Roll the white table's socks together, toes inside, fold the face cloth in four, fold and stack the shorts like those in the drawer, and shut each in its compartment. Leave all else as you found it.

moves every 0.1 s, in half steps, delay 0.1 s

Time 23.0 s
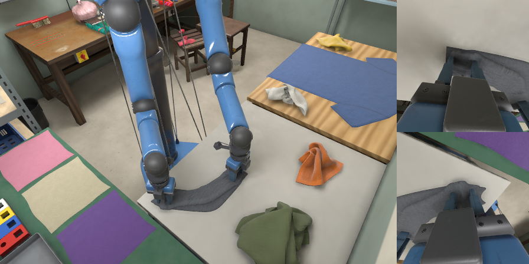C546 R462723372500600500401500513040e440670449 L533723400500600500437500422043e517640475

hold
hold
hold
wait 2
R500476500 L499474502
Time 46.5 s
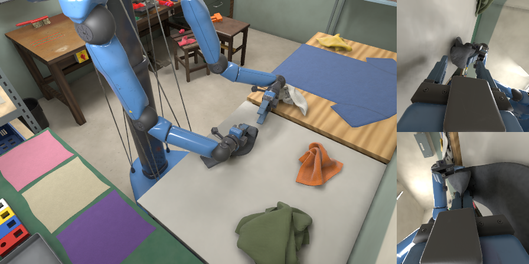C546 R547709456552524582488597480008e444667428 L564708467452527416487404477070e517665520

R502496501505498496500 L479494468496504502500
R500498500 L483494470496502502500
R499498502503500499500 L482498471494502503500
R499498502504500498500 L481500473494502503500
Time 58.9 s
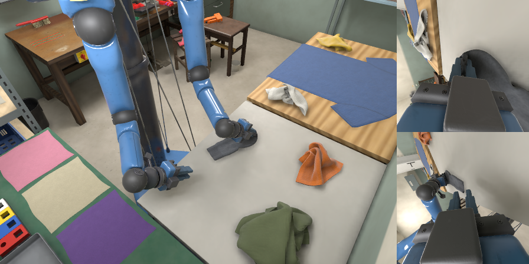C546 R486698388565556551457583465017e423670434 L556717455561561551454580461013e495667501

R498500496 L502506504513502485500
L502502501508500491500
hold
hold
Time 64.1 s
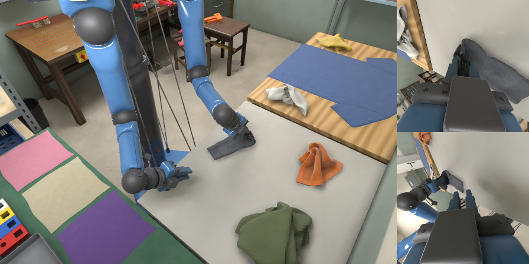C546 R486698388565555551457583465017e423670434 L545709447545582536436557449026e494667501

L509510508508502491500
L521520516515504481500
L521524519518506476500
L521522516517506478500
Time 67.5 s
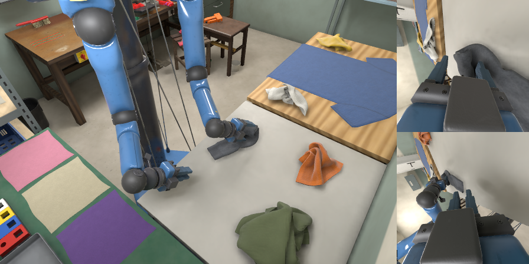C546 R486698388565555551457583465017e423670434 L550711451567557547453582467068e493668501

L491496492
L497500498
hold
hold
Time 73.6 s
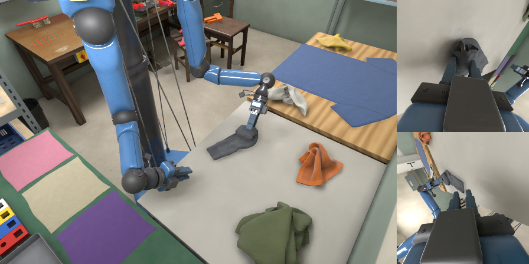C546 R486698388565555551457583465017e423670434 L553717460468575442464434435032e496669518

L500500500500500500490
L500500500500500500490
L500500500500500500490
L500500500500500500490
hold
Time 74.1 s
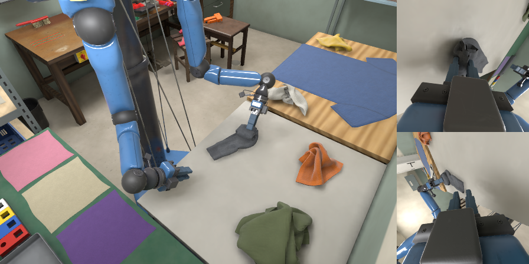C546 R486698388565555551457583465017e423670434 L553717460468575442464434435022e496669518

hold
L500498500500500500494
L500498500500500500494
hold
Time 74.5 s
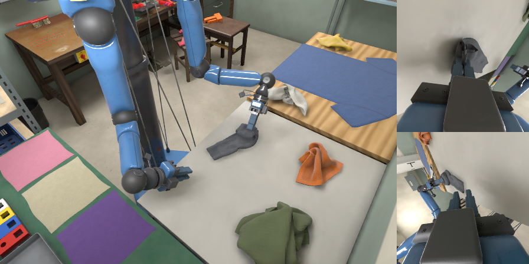C546 R486698388565555551457583465017e423670434 L553717460468575442464434435008e496669518

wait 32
L500502500
L500506500
L502508501
L502506501499500502500
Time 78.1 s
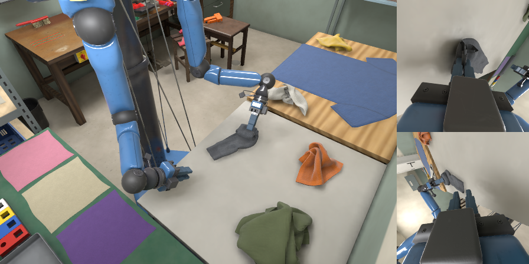C546 R486698388565555551457583465017e423670434 L553718460468575442464433435008e496669518

L501506503
L499508502
L500508500
L500508500
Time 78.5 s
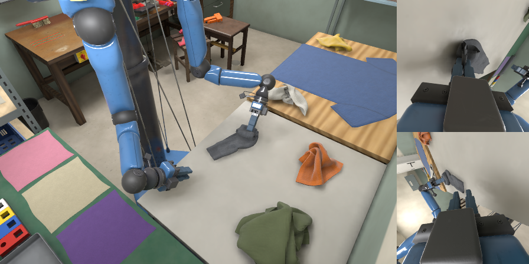C546 R486698388565556551457583465017e423670434 L554719460467574441464433435008e497669518

L500506500
hold
hold
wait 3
L498496499506500497500
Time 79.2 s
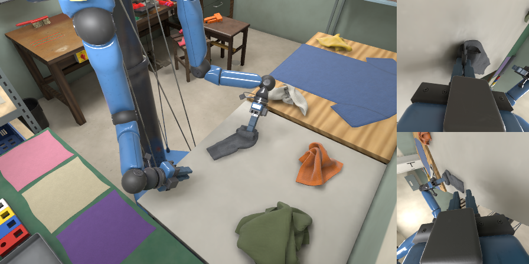C546 R486698388565555551457583465017e423670434 L554720460467574441464433435008e497669518

L498490496514502492500
L498486496515502490500
L498486496515502490500
L496488495519504488500
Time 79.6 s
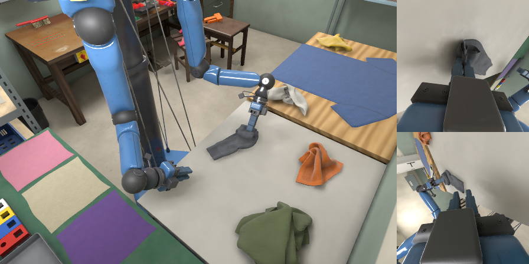C546 R486698388565555551457583465017e423670434 L553718460471581449460441430008e496669518

L496488495521506487500
L495488493520506489500
L495490493520506489500
L496490495520506489500
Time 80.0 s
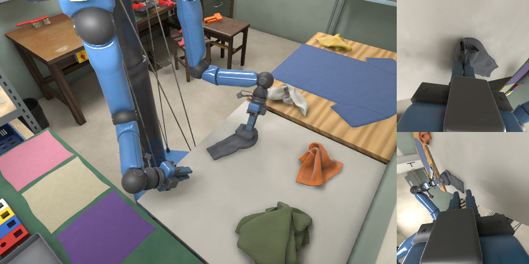C546 R486698388565556551457583465017e423670434 L552715458477590463452457424008e495669517

L497488494520506486500
L495492493521508484500
L492494493521508484500
L491496492521508484500
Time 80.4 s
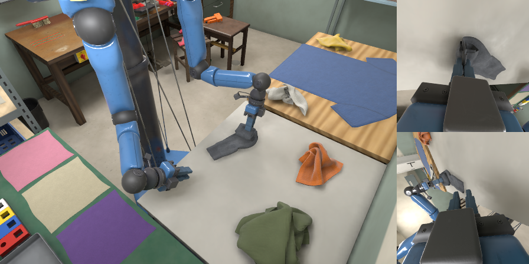C546 R486698388565556551457583465017e423670434 L551714457486597479444475421008e495669515

L491496492522510485500
L493494492522510485500
L493494492521508484500
L492496493522508482500
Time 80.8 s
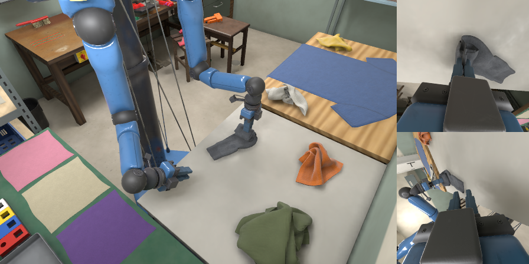C546 R486698388565556551457583465017e423670434 L549712455499600498436498423008e496669513

L492496493522510482500
L492498493520510481500
L492500493521508480500
L491502492521508480500
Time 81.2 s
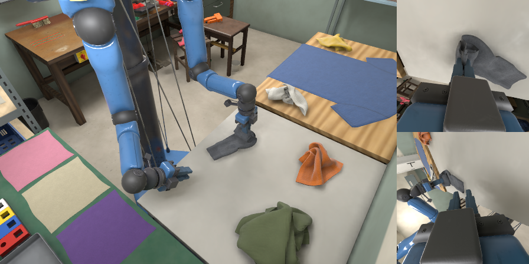C546 R486698388565556551457583465017e423670434 L548712453512598512433517428008e495669511

L491504492521510480500
L491504495521510480500
L491502492519508479500
L491502492519508479500
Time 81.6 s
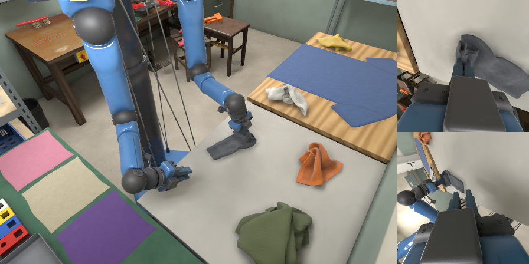C546 R486698388565556551457583465017e423670434 L546713452529592526433539437008e494669508

L491502492521510480500
L492504493519510479500
L491508495517508478500
L491510495518508476500
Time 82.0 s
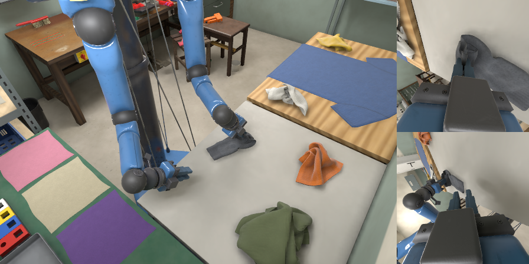C546 R486698388565556551457583465017e423670434 L544714450546581536437559449007e493668505

L491510492518510476500
L491508492518510476500
L491508495518508476500
L493510496516506477500
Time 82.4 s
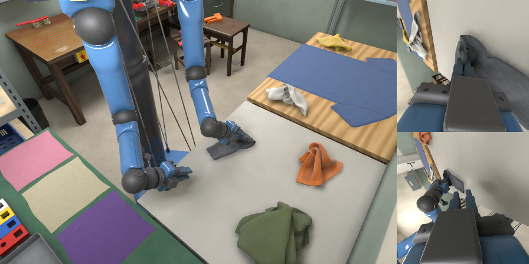C546 R486698388565556551457583465017e423670434 L542716449563565543447576463007e492668502

L495512497514504480500
L498508499509504489500
L500502500502502497500
hold
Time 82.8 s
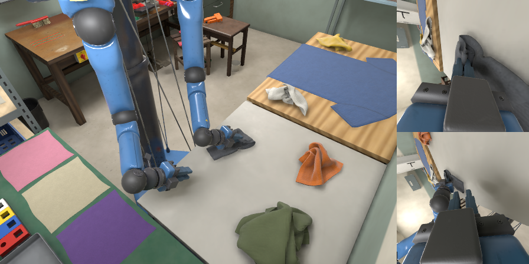C546 R486698388565555551457583465017e423670434 L541718448571553546456585472007e491667498

hold
L500500500
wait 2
L505490503500500500540
L511478509500500500540
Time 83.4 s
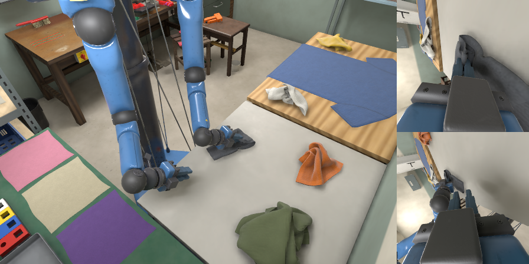C546 R486698388565555551457583465017e423670434 L541718448571553546455585471007e491667498

L513476510500500500540
L511478509500500500540
L506486506501500498540
L502494501501500498530
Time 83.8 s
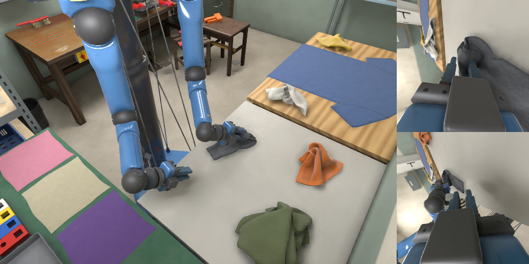C546 R486698388565555551457583465017e423670434 L544713450571553546455585471039e491668501

L494498494
L487498490
L483496490
L483496490
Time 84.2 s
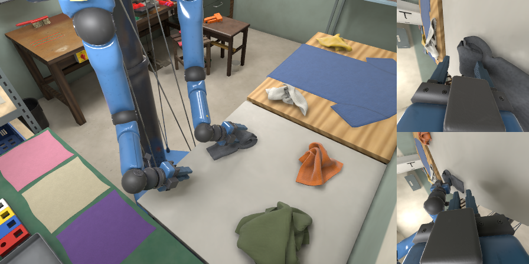C546 R486698388565555551457583465017e423670434 L541712448572553546456585471062e490667500

L483498490
L484498488
L484496488
L484496488
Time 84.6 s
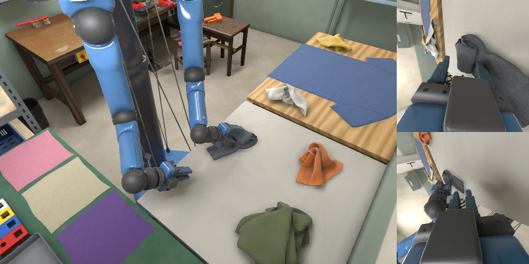C546 R486698388565555551457583465017e423670434 L538711446572553546456585471062e490667498

L490498494
hold
hold
hold
L500496500493500512518
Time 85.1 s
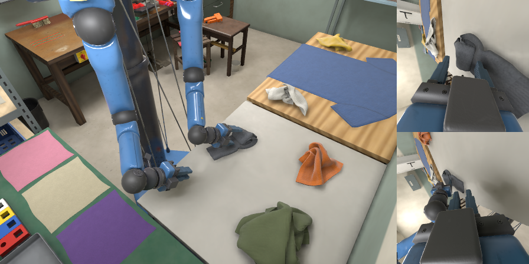C546 R486698388565555551457583465017e423670434 L536711445572553546456585471062e490667497

L498492499484500523500
L497490501482500527500
L497490501482500527500
L497490501482498527500
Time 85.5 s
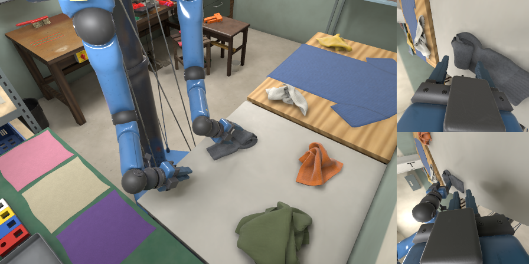C546 R486698388566555551457583465017e423670434 L536710445561569539442573463073e490667501

L498488499483500525500
L498490499485500526500
L497490501484500528500
L502494504483500525500
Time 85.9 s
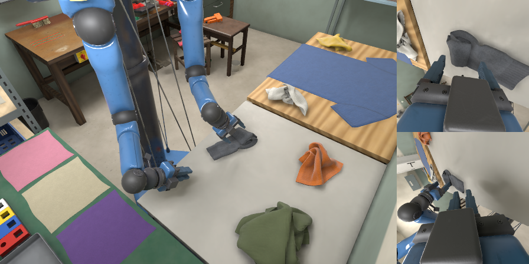C546 R486698388566555551457583465017e423670434 L535707445545584530429554454080e491668505

L508498507483500525500
L509500508483500525500
L509500508483500525500
L509500508484500523500
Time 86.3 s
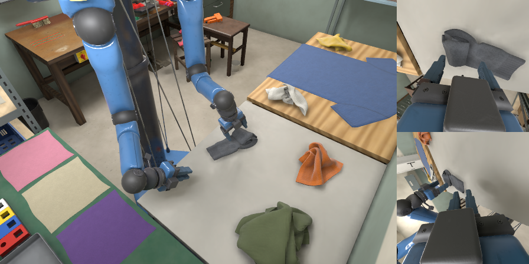C546 R486698388566555551457583465017e423670434 L537707446527595518420532449080e493669508

L509498508484498523500
L508498507483498525500
L508498507483500525500
L509496508483500525500
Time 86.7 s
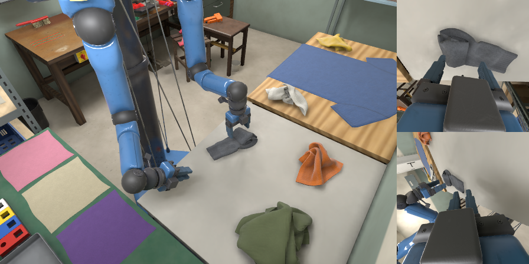C546 R486698388566555551457583465017e423670434 L539707448508600505417510445080e494669511

L509496508483500525500
L510496506484500523500
L508498507485500522500
L504498505492500514500
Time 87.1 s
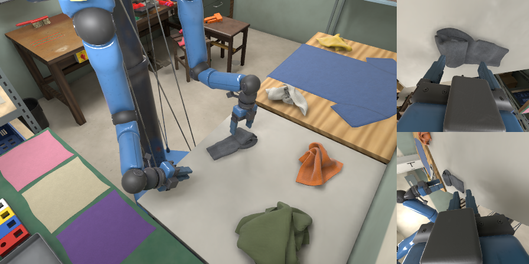C546 R486698388566555551457583465017e423670434 L541706449489599493417487446080e496669511

L502498501497500505500
hold
hold
L505506507495494509496
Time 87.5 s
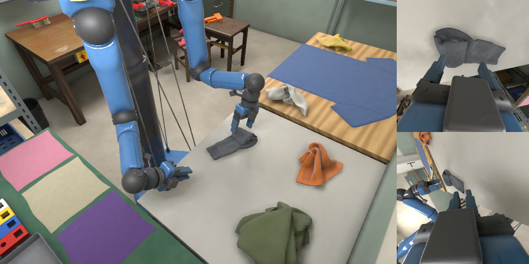C546 R486698388565555551457583465017e423670434 L541706449485598490418482446080e497669511

L513510514488490516500
L517510514485488519500
L517510514485486519500
L517510514486486517500
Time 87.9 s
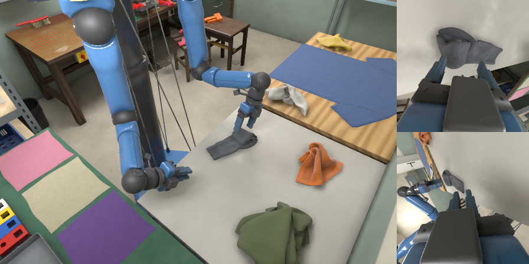C546 R486698388565555551457583465017e423670434 L544708452474595480425467442076e498669513

L517510514486488517500
L517510514485488519500
L515510513485488519500
L508516507487492515500
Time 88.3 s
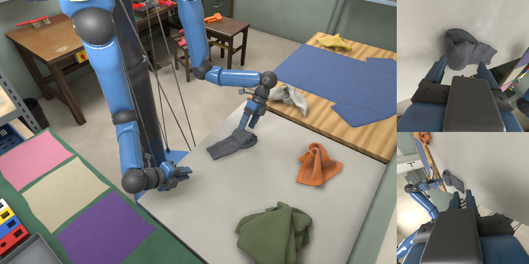C546 R486698388566555551457583465017e423670434 L548710455464587466437450440076e499669514

L501524498488496514500
L498528496489500512500
L496524495490500510500
L490514490492500507500
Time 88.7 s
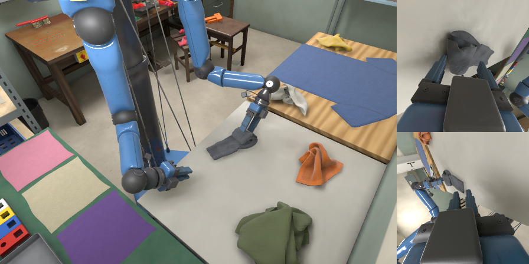C546 R486698388565556551457583465017e423670434 L548715455456579457444438444076e501669514

L485504487
L481502485
L482500483
hold
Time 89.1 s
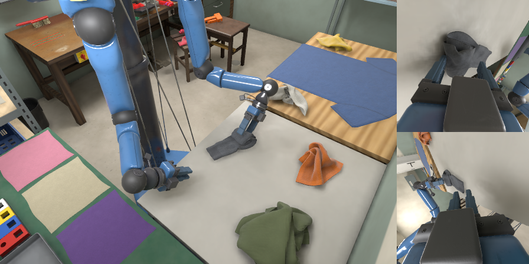C546 R486698388565556551457583465017e423670434 L545717452454577455445436446076e500669514

L497498498
hold
L500500500
hold
L500500500500500500460
L500500500500500500460
L500500500500500500460
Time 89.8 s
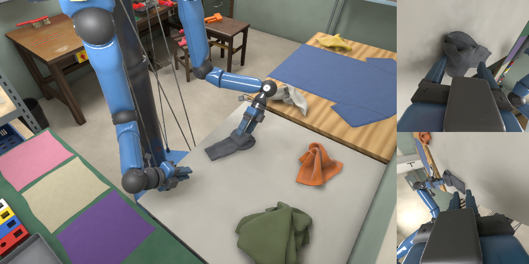C546 R486698388565555551457583465017e423670434 L544717451454577455445436446076e500669514

hold
L500498500500500500460
L500498500500500500460
L500500500500500500490
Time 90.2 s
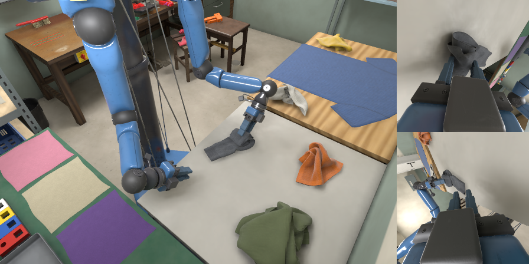C546 R486698388565555551457583465017e423670434 L544717451454577455445436446036e500669514

L500500500500500500490
L500500500500500500490
L499500502500500500492
L499500502500500500492
L500498500500500500492
hold
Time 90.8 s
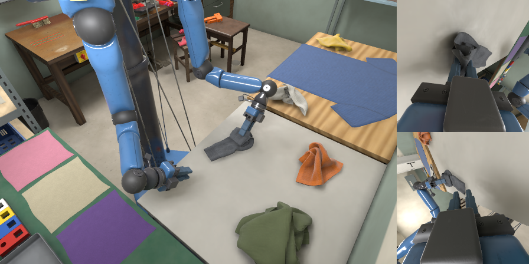C546 R486698388565555551457583465017e423670434 L544717451454577455445436446016e500669514

L500500500500500500494
L500500500500500500495
L500500500500500500495
hold
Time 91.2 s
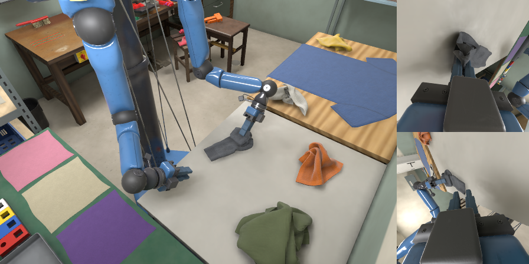C546 R486698388565555551457583465017e423670434 L544717451454577455446436446008e500669514

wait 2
L500504500
L500506500
L500508500
L500510500
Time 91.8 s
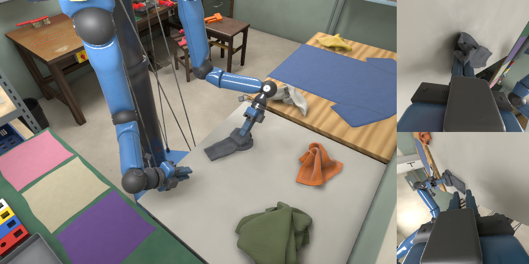C546 R486698388565555551457583465017e423670434 L544717451454577455446436446008e500669514

L500510500
L500508500
L500508500
L500510500
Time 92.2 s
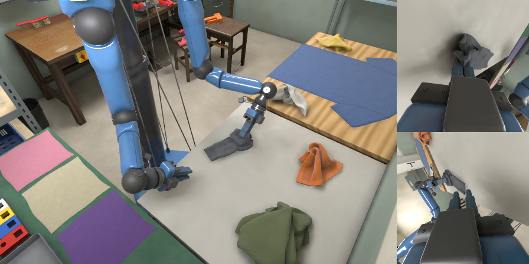C546 R486698388565555551457583465017e423670434 L544719451454577455446436446008e500669514

hold
hold
hold
L498498499507500495500
